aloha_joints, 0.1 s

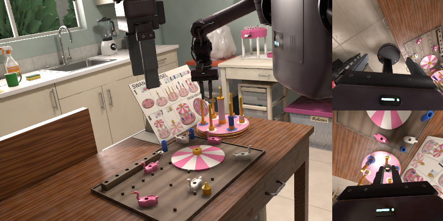R joints 76 112 -97 94 -71 4 -2, 223 -627 190, 0 0 -100, 96 -28 0, 22. L joints 149 30 -126 106 -76 46 167, 444 159 478, 0 0 -100, 21 -98 0, 110. Torso joints 808. Base. Camera 423 702 586, -1 -95 -31, -99 6 -13
[2.601, 0.527, -2.207, 1.850, -1.332, 0.809, 2.913, 1.00, 1.334, 1.962, -1.687, 1.633, -1.232, 0.069, -0.037, 0.20, 0.808, 0.000, 0.000, 0.000]

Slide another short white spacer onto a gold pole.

[2.600, 0.527, -2.208, 1.848, -1.332, 0.808, 2.912, 1.00, 1.324, 1.974, -1.690, 1.608, -1.218, 0.078, -0.072, 0.00, 0.808, 0.000, 0.000, 0.000]
